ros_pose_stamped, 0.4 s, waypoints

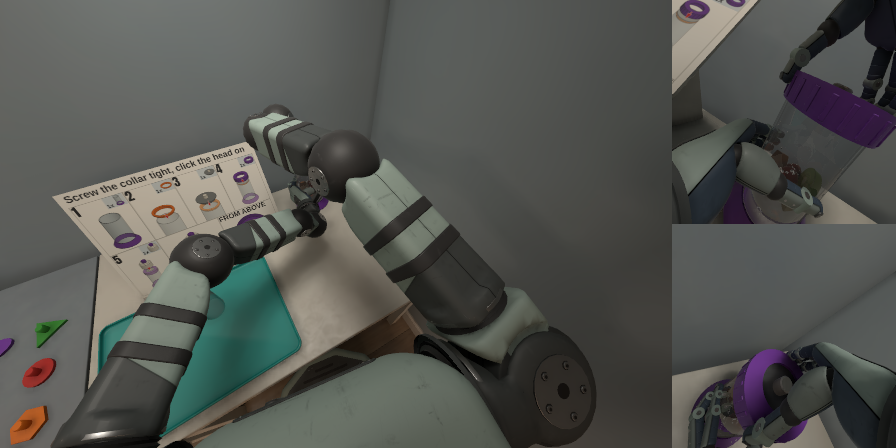R 678 -131 181, 8 2 -100, 61 -79 4, 81, tips 14 -15 101, 18 95 102, 4 92 105, -10 90 102. L 669 -127 88, 74 -62 -25, -64 -77 1, 81, tips 12 11 103, 17 -88 105, 3 -85 105, -10 -85 102. Base. Head -20 54. Camera 124 -25 612, 55 -20 -81, -34 -94 0
right_pose: {position: {x: 0.6777, y: -0.1307, z: 0.1806}, orientation: {x: 0.945, y: 0.324, z: 0.043, w: 0.005}}
right_gripper: {position: 0.0806}
right_thumb: {thumb_x: 0.0135, thumb_y: -0.0153, thumb_z: 0.1007}
right_index: {index_x: 0.0177, index_y: 0.0947, index_z: 0.1017}
right_middle: {middle_x: 0.0040, middle_y: 0.0923, middle_z: 0.1045}
right_ring: {ring_x: -0.0099, ring_y: 0.0899, ring_z: 0.1020}
left_pose: {position: {x: 0.6693, y: -0.1267, z: 0.0884}, orientation: {x: 0.744, y: -0.265, z: 0.575, w: 0.213}}
left_gripper: {position: 0.0806}
left_thumb: {thumb_x: 0.0125, thumb_y: 0.0115, thumb_z: 0.1028}
left_index: {index_x: 0.0172, index_y: -0.0876, index_z: 0.1047}
left_middle: {middle_x: 0.0032, middle_y: -0.0854, middle_z: 0.1055}
left_ring: {ring_x: -0.0104, ring_y: -0.0851, ring_z: 0.1025}
base: {forward: 0.0000, left: 0.0000, turn_left: 0.000}
head: {pan: -0.350, tilt: 0.943}

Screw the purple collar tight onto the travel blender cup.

right_pose: {position: {x: 0.6768, y: -0.1291, z: 0.1799}, orientation: {x: 0.936, y: 0.351, z: -0.002, w: -0.002}}
right_thumb: {thumb_x: 0.0136, thumb_y: -0.0165, thumb_z: 0.1006}
right_index: {index_x: 0.0177, index_y: 0.0958, index_z: 0.1017}
right_middle: {middle_x: 0.0041, middle_y: 0.0933, middle_z: 0.1045}
right_ring: {ring_x: -0.0099, ring_y: 0.0908, ring_z: 0.1020}
left_pose: {position: {x: 0.6698, y: -0.1273, z: 0.0882}, orientation: {x: 0.746, y: -0.269, z: 0.570, w: 0.213}}
left_gripper: {position: 0.0698}
left_thumb: {thumb_x: 0.0142, thumb_y: -0.0085, thumb_z: 0.1069}
left_index: {index_x: 0.0175, index_y: -0.0783, index_z: 0.1067}
left_middle: {middle_x: 0.0033, middle_y: -0.0779, middle_z: 0.1064}
left_ring: {ring_x: -0.0104, ring_y: -0.0823, ring_z: 0.1029}
base: {forward: 0.0002, left: 0.0000, turn_left: 0.000}
